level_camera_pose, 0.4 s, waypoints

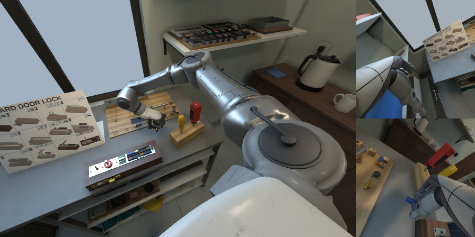R -114 585 494, 1 100 -8, 100 0 8, 1, tips 18 38 123, 19 62 124, 7 48 68, -11 45 60. L -619 192 -130, 0 100 0, 63 0 -78, 104, tips 9 10 133, 25 -112 135, 7 -113 135, -11 -113 131. Base. Head -39 46. Camera 658, 0 72 70, 100 0 0
R471646373501600492600500508001t500500500i500500500m500500500r500500500 L345548218500600500563500422104t500500500i500500500m500500500r500500500 B500500500 E500500

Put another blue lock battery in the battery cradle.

R469643366506599491587500550000t501509497i501493496r500499501
